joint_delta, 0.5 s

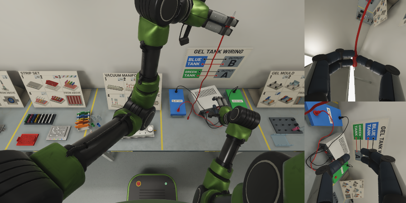R joints 26 -10 134 10 -103 -24, 496 -343 1196, 89 2 -46, 46 3 89, 25, tips 0 -22 145, 12 21 146, -12 21 146. L joints -33 50 117 17 -101 -92, 498 -225 1612, -5 -96 -28, 96 3 -27, 4, tips 0 11 128, 12 -10 130, -12 -11 130. Torso joints 836. Base. Head 0 57. Camera 104 -2 1828, 54 0 -84, 0 -100 0

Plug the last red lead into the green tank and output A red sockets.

R524462404606517497501t500500500i500500500m500500500 L501373527498595471496t500490494i500508495m500508495 B500500500 E500500
